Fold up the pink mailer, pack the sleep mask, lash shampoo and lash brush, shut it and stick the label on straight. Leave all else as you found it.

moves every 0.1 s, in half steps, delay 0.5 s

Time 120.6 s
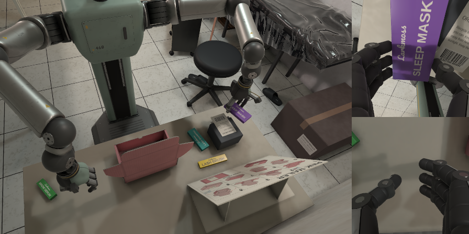C554 R432694309500600500593500538026t500477645i523521647m500521647r477521647e382601361 L579694404500600500430500428055t500540645i523467647m500467647r477467647e572610476

L408498454498458501500e468480435
L409498456500458500500e464480437
L406496458500458500500e465492434
L404498459499456498500e465502434
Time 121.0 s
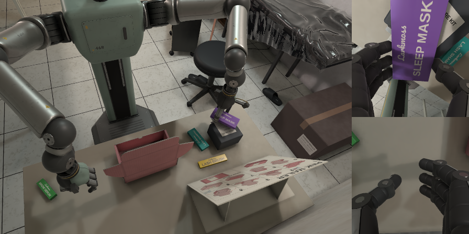C554 R432694309500600500593500538026t500477645i523521647m500521647r477521647e382601361 L560694392500600500455500410055t500540645i523467647m500467647r477467647e568605463

L406498462497458499500e457492437
L406498465498458501500e449482440
L403498465498456501500
L405498463500458500500
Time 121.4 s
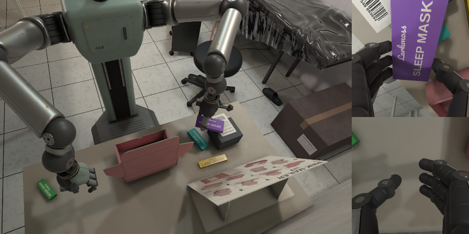C554 R432694309500600500593500538026t500477645i523521647m500521647r477521647e381601361 L540694382500600501486501401055t500540645i523467647m500467647r477467647e561602450

L406498462500464500500e438498438
L408498461498474501500e430486444
L410498460498484501500e429494447
L408498458
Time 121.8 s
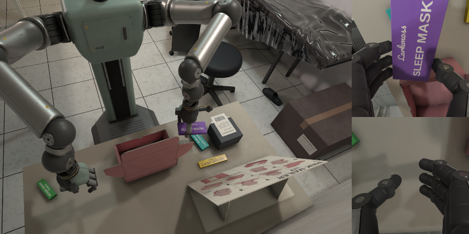C554 R432694309500600500593500538026t500477645i523521647m500521647r477521647e381601361 L516694372500600500522500403055t500540645i523467647m500467647r477467647e551599436

L414502452
L428516440
L444528436
L471522462
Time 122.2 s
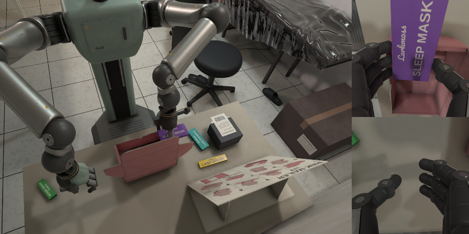C554 R432694308500600500593500538026t500477645i523521647m500521647r477521647e381601361 L498694364500600500538500408055t500540645i523467647m500467647r477467647e536598424

L492506488i500506499m500506499r500505499
hold
hold
hold
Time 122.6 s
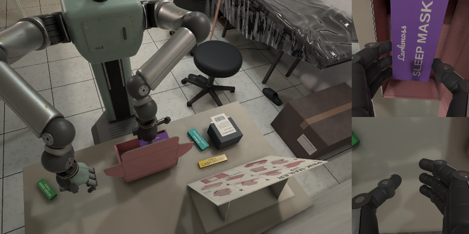C554 R432694308500600500593500538026t500477645i523521647m500521647r477521647e381601361 L481698350500600501539501408055t500540645i523467647m500467647r477467647e519603412

hold
hold
L505500504
hold
